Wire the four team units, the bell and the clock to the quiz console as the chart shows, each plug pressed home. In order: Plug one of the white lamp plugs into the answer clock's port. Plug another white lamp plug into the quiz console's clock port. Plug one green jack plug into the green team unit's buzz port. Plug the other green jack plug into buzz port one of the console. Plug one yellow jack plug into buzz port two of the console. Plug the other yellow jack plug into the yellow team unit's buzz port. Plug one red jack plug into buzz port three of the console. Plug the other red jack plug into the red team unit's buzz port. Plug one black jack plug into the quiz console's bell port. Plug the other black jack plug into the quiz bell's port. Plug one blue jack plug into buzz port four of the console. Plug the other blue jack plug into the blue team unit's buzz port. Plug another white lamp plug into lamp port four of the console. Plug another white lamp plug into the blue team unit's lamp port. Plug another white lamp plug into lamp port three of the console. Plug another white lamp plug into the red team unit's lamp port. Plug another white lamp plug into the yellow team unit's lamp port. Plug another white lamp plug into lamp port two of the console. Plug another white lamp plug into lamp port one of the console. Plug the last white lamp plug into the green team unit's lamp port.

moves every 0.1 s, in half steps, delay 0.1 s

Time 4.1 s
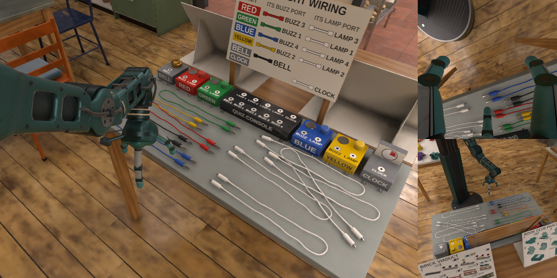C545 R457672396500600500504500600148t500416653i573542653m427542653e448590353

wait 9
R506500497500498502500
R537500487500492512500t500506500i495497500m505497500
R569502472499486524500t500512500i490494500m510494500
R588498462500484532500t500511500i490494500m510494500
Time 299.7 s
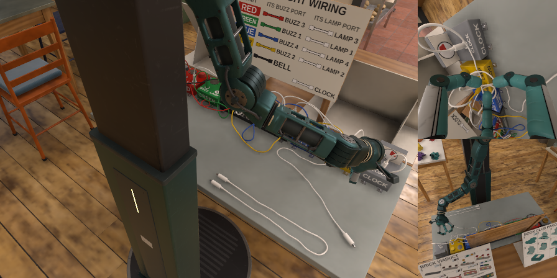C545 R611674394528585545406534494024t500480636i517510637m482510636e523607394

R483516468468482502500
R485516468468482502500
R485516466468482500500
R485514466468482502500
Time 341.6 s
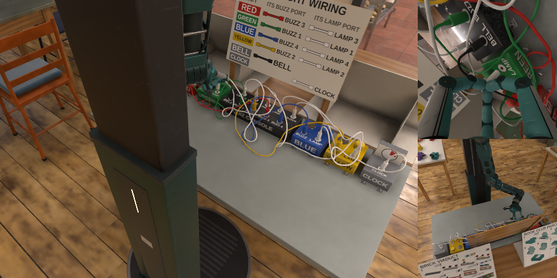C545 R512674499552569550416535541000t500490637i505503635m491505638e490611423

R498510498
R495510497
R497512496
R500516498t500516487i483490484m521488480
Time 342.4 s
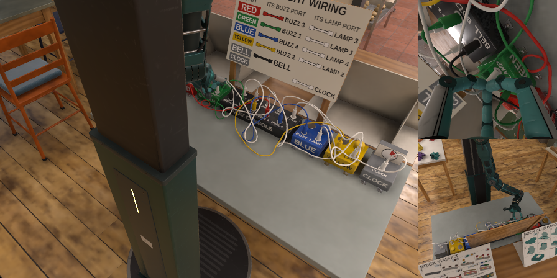C545 R511677499553569550416535541000t500490637i505503635m491505638e488610425

hold
R502504498498500500500
R500496498500500500500t500516486i483490483m521488479
R500494500t500504494i496498493m508495490
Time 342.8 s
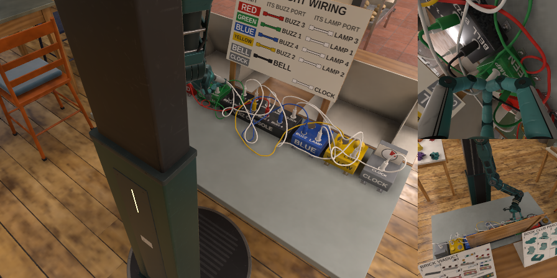C545 R511678499553568550416535541000t500490637i505503635m491505638e488610425

R498492498t500493499i509505500m495503497
R488482489t500490501i512507502m492505499
R479472477t500489502i512507503m490506501
R469462468t500494500i507504502m494504502
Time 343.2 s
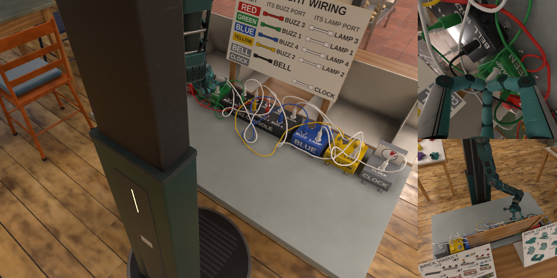C545 R511676498553568551416535541010t500485636i510506634m489507635e489611423

R465458466498500498500t500499499
R474470469489494493500
R484484472479486491500
R492492473472482488500
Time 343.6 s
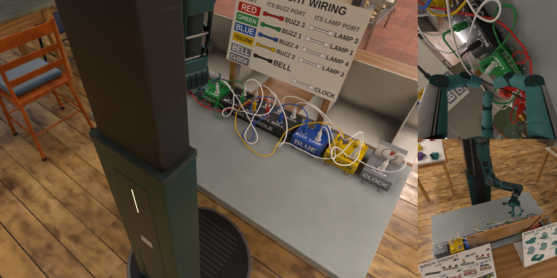C545 R504668491553569549416537539023t500480637i517510636m483510637e490612417

R492492473470482486500
R492492473470482486500
R492492473470482486500
R492492475472482488500
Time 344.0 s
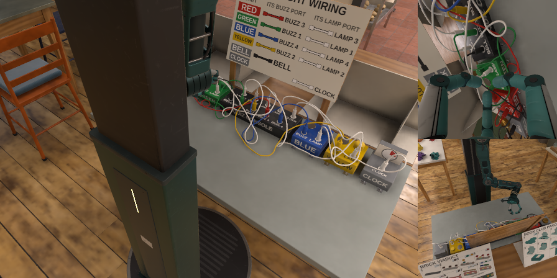C545 R502667485554573541416551518023t500480637i517510636m483510637e492612413

R492494473472482488500
R492492473472482488500
R490492473470482486500
R490490475470482486500
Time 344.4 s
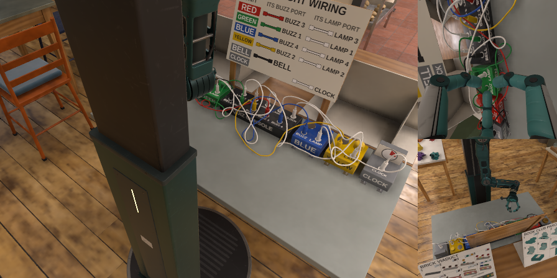C545 R501665479556576533420560496023t500480637i517510636m483510637e494612410

R492492473470482486500
R492492473472482488500
R492490473472482488500
R492490473472482488500
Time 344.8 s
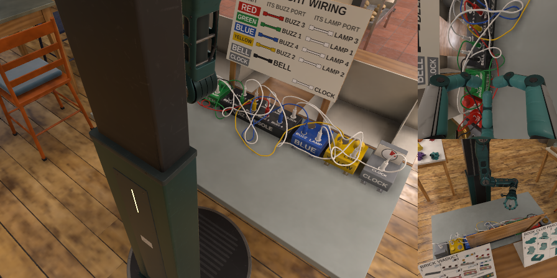C545 R499663474560576524429565472023t500480637i517510636m483510637e495612408

R492490473470482486500
R494490475470482486500
R492490475472482486500
R492490475472482486500
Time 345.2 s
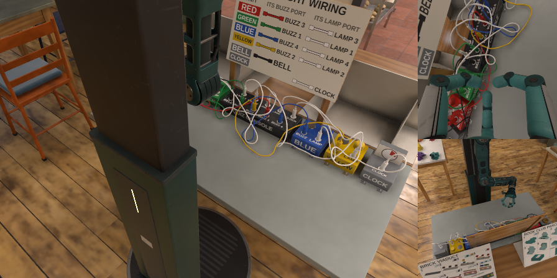C545 R498661468565574517440563450023t500480637i517510636m483510637e497612406

R492490473470482486500
R494490473470482488500
R494490475470482488500
R494490475472484488500
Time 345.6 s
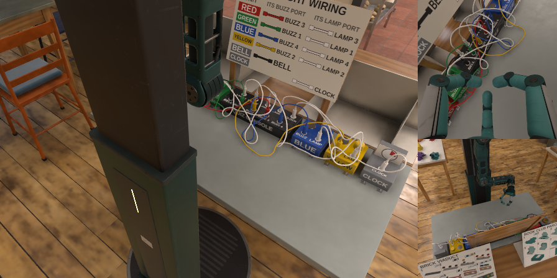C545 R496659462570570510454556431023t500480637i517510636m483510637e499612405

R492490475472484486500
R492488473470482486500
R494488475472482488500
R497490478476486489500
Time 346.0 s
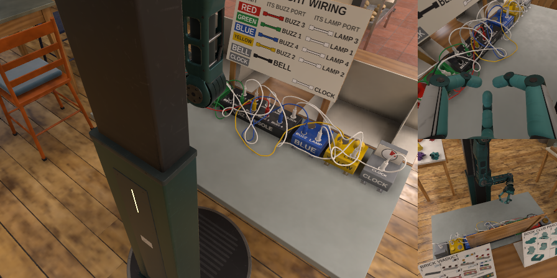C545 R495656456576565505469543415023t500480637i517510636m483510637e500612404

R498494484483490492500
R497496492489494495500
hold
R500498502
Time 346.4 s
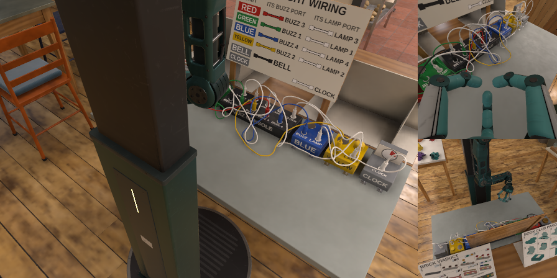C545 R495655453580560504479533408023t500480637i517510636m483510637e502612404

hold
hold
hold
R532498498506514501500
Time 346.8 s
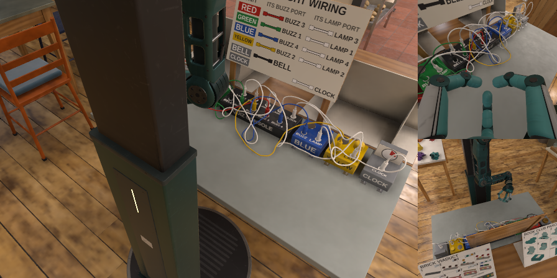C545 R495654453580560503479533408023t500480637i517510636m483510637e502612404

R562494497510528503500
R578492495514534502500
R576492494514534502500
R578492491514534502500
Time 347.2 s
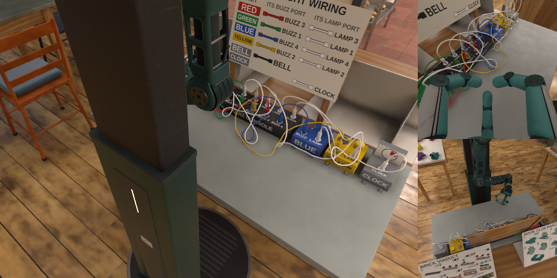C545 R507653452578562493462539416023t500480637i517510636m483510637e504612401

R574490492514534500500
R573490490514534500500
R571488490516534500500
R573488488516534500500
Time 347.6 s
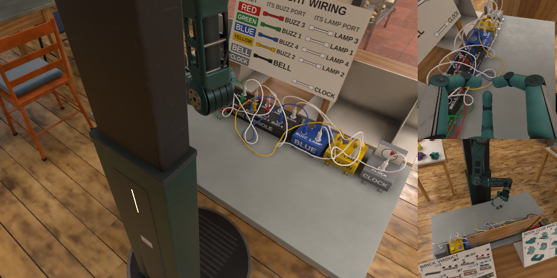C545 R522652450574565480442546432023t500480637i517510636m483510637e504611395

R573488488516534500500
R575486486516534500500
R574486484518532500500
R576486479518532500500
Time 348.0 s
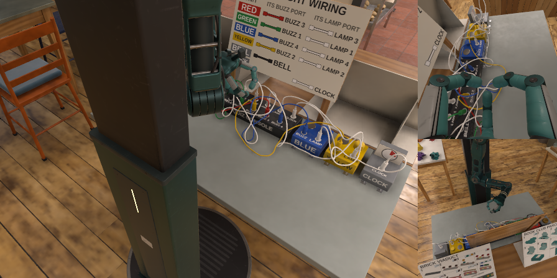C545 R537649447567568470427551455023t500480637i517510636m483510637e500611392

R577488473518532500500
R578488469520530497500
R580490463522530497500
R581492454524530497500
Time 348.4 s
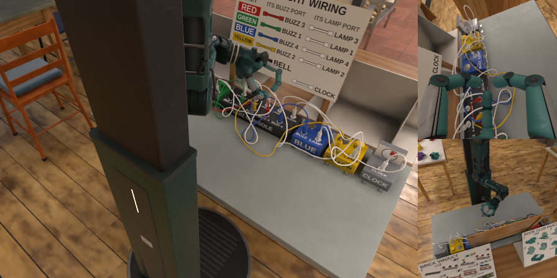C545 R553647441559573465419556479023t500480637i517510636m483510637e494611392

R580496449524528497500
R579500441526526496500
R578504437528524496500
R575510429529522494500
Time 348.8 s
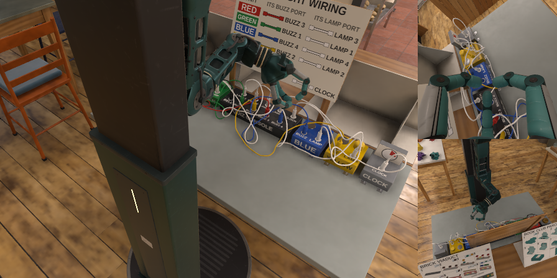C545 R571647428552579468419557509023t500480637i517510636m483510637e487611395

R572514423529522492500
R566518420531520492500
R561520419531518490500
R555524418531518490500
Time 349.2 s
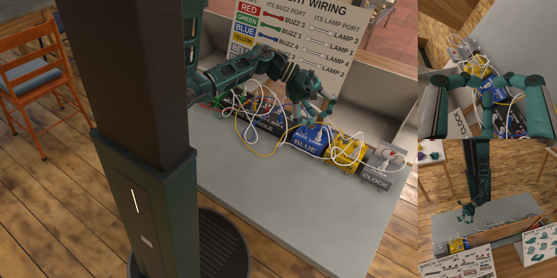C545 R584650414551583477423556531023t500480637i517510636m483510637e484611399

R551526416531518488500
R547526419532516485500
R543526419532516485500
R541524418530516484500
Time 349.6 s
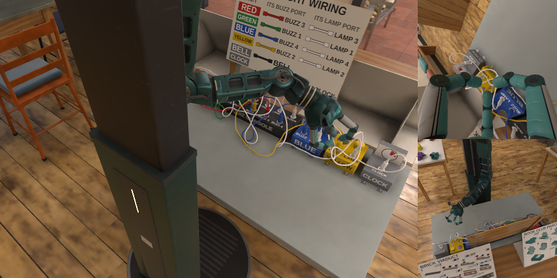C545 R594656398556582490433552552023t500480637i517510636m483510637e484611405

R537522418528516484500
R527518430524514485500
R519510445516512488500
R510504468
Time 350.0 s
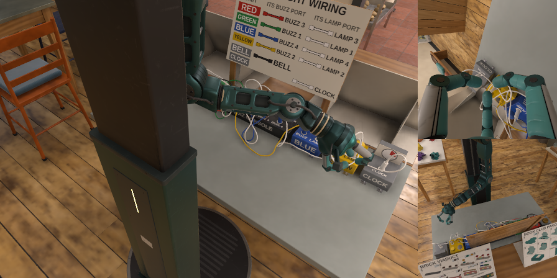C545 R601660383564577499444547568023t500480637i517510636m483510637e490612408

R503500490502502498500
hold
hold
hold
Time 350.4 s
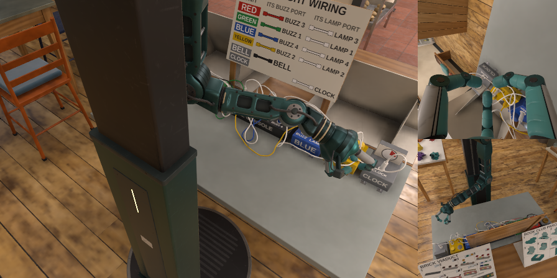C545 R602660380565576499446547570023t500480637i517510636m483510637e492612408

hold
R502500500
R502500502
hold
hold
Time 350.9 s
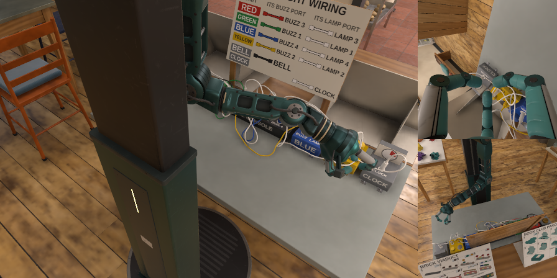C545 R602660380565576499446547570023t500480637i517510636m483510637e492612408

hold
hold
hold
hold
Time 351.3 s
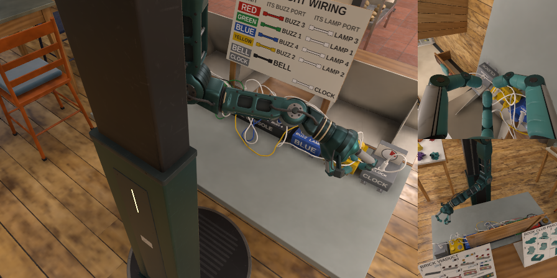C545 R602660380565576499446547570023t500480637i517510636m483510637e492612408

hold
hold
hold
hold
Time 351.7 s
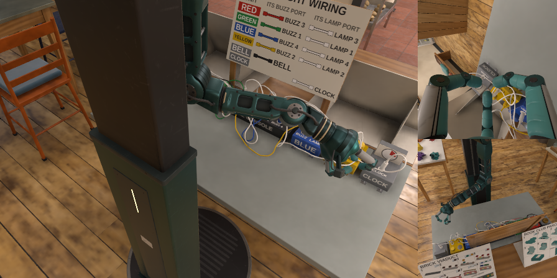C545 R602660380565576499446547570023t500480637i517510636m483510637e492612408

done
